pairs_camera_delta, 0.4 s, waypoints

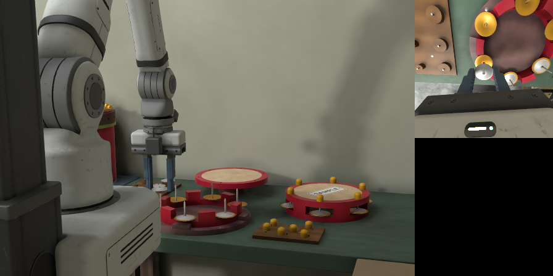R -104 104 1305, 2 98 17, 98 2 -21, 37. Base. Camera 397, -2 -99 -16

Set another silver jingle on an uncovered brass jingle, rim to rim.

position x=+0 y=+26 z=+4 grip=-4
